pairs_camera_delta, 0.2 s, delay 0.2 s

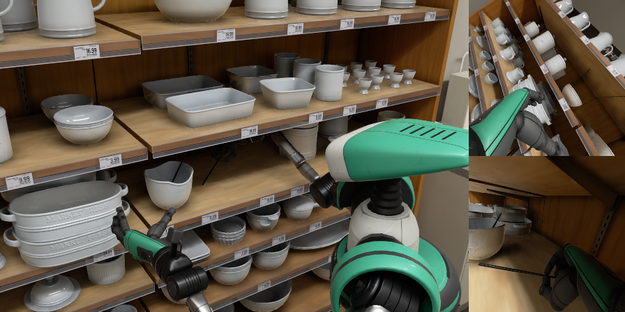R -64 19 1697, -45 89 -6, -88 -43 18, 0, tips 18 36 106, 19 51 108, 6 44 67, -10 41 60, -22 40 54. L -200 128 1064, -3 -55 83, 100 -2 2, 96, tips 15 12 123, 21 -106 124, 4 -106 125, -13 -107 122, -28 -104 102. Camera 760, 1 -92 -40

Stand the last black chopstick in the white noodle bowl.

R: position x=+48 y=-42 z=-10 rotation rx=+3.2 ry=+3.2 rz=+18.2 thumb thumb_x=+0 thumb_y=+3 thumb_z=-1 index index_x=+1 index_y=-4 index_z=-2 middle middle_x=+0 middle_y=+0 middle_z=-1 ring ring_x=+0 ring_y=+0 ring_z=-1 little little_x=+0 little_y=+1 little_z=-1 | L: position x=+0 y=+0 z=+0
